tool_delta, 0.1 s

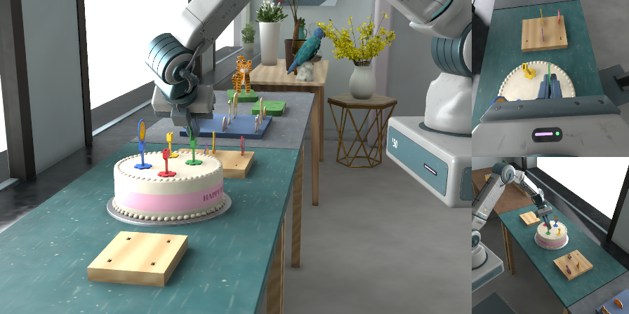R -86 273 1235, 12 71 69, 99 0 -17, 2. Camera 429, 0 26 97, 100 0 0

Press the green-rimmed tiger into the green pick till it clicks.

R502500499500501500520
